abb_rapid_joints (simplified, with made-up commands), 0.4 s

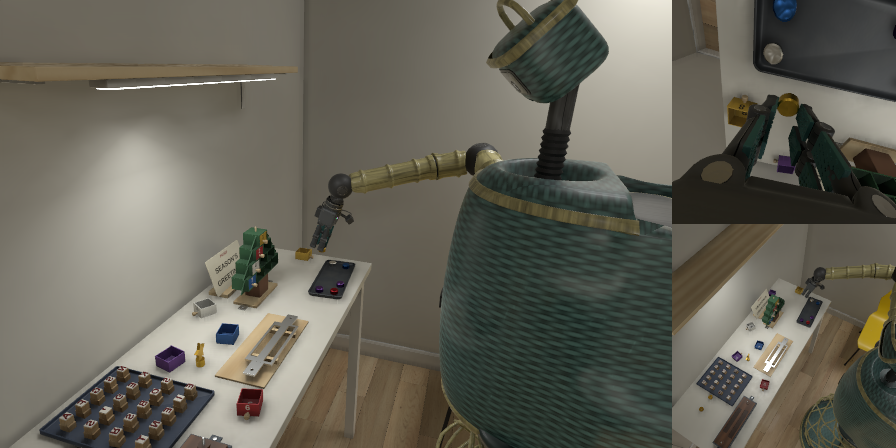R joints 112 77 57 107 -97 -61 26, 712 -524 104, 31 3 -95, -9 100 0, 25. Torso joints 663. Base. Camera 107 846 722, 35 -87 -34, -92 -38 3
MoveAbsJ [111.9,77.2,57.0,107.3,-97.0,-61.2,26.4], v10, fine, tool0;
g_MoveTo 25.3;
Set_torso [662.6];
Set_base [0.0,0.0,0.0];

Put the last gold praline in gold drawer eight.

MoveAbsJ [109.2,71.7,59.3,94.4,-90.5,-59.9,17.6], v300, fine, tool0;
g_MoveTo 23.2;
Set_base [-0.1,0.0,0.0];
